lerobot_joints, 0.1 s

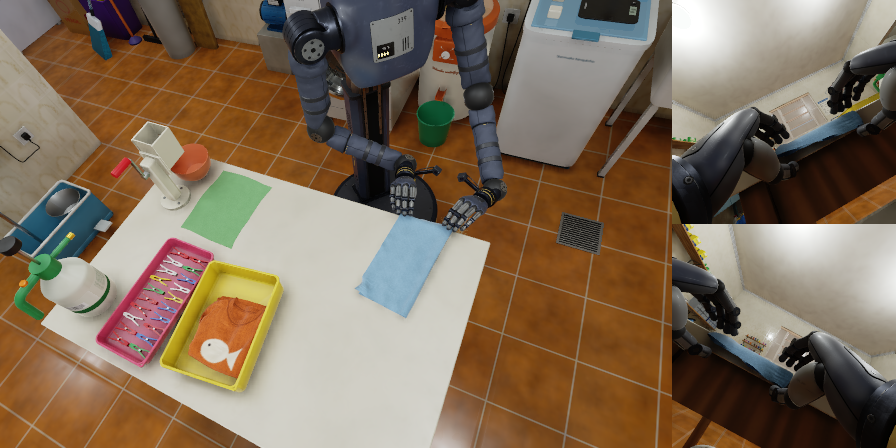R joints -4 4 -49 80 -111 -84 111, 447 -105 873, 84 -44 -33, 27 -18 94, 40, tips 16 19 124, 21 74 125, 4 74 125, -13 73 122, -27 73 109. L joints 19 9 -29 54 -36 62 54, 534 -22 875, 36 -88 -32, -15 29 -95, 38, tips 15 -19 125, 21 -73 125, 4 -72 126, -12 -74 121, -27 -77 110. Torso joints 775. Base. Camera 1020 -430 1879, -53 9 -84, 36 93 -12
{"right_j1.pos": -4.3, "right_j2.pos": 4.4, "right_j3.pos": -49.1, "right_j4.pos": 79.6, "right_j5.pos": -111.0, "right_j6.pos": -84.3, "right_j7.pos": 111.3, "right_grip.pos": 42, "right_thumb_x.pos": 15.5, "right_thumb_y.pos": 19.1, "right_thumb_z.pos": 124.2, "right_index_x.pos": 21.3, "right_index_y.pos": 74.2, "right_index_z.pos": 125.2, "right_middle_x.pos": 4.1, "right_middle_y.pos": 74.0, "right_middle_z.pos": 125.0, "right_ring_x.pos": -12.8, "right_ring_y.pos": 73.1, "right_ring_z.pos": 121.6, "right_little_x.pos": -27.3, "right_little_y.pos": 73.0, "right_little_z.pos": 108.9, "left_j1.pos": 19.2, "left_j2.pos": 8.9, "left_j3.pos": -28.7, "left_j4.pos": 53.8, "left_j5.pos": -35.6, "left_j6.pos": 62.0, "left_j7.pos": 53.7, "left_grip.pos": 40, "left_thumb_x.pos": 15.0, "left_thumb_y.pos": -19.5, "left_thumb_z.pos": 124.5, "left_index_x.pos": 21.2, "left_index_y.pos": -73.0, "left_index_z.pos": 125.4, "left_middle_x.pos": 4.3, "left_middle_y.pos": -72.2, "left_middle_z.pos": 125.7, "left_ring_x.pos": -12.3, "left_ring_y.pos": -73.6, "left_ring_z.pos": 121.5, "left_little_x.pos": -27.4, "left_little_y.pos": -77.5, "left_little_z.pos": 109.5, "t1.pos": 775.4, "forward.pos": 0.0, "left.pos": 0.0, "turn_left.pos": 0.0}

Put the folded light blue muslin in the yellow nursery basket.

{"right_j1.pos": -2.6, "right_j2.pos": 3.6, "right_j3.pos": -49.9, "right_j4.pos": 75.8, "right_j5.pos": -114.3, "right_j6.pos": -88.0, "right_j7.pos": 114.3, "right_grip.pos": 34, "right_thumb_x.pos": 15.0, "right_thumb_y.pos": 23.1, "right_thumb_z.pos": 124.2, "right_index_x.pos": 21.3, "right_index_y.pos": 69.7, "right_index_z.pos": 125.1, "right_middle_x.pos": 4.1, "right_middle_y.pos": 69.5, "right_middle_z.pos": 124.9, "right_ring_x.pos": -12.8, "right_ring_y.pos": 68.1, "right_ring_z.pos": 121.7, "right_little_x.pos": -27.3, "right_little_y.pos": 67.9, "right_little_z.pos": 108.9, "left_j1.pos": 19.8, "left_j2.pos": 7.0, "left_j3.pos": -27.1, "left_j4.pos": 50.3, "left_j5.pos": -33.2, "left_j6.pos": 66.7, "left_j7.pos": 51.7, "left_grip.pos": 31, "left_thumb_x.pos": 15.0, "left_thumb_y.pos": -23.5, "left_thumb_z.pos": 124.5, "left_index_x.pos": 21.2, "left_index_y.pos": -67.9, "left_index_z.pos": 125.4, "left_middle_x.pos": 4.4, "left_middle_y.pos": -66.1, "left_middle_z.pos": 125.7, "left_ring_x.pos": -12.3, "left_ring_y.pos": -68.6, "left_ring_z.pos": 121.5, "left_little_x.pos": -27.4, "left_little_y.pos": -73.4, "left_little_z.pos": 109.5, "t1.pos": 775.5, "forward.pos": 0.0, "left.pos": 0.0, "turn_left.pos": 0.0}
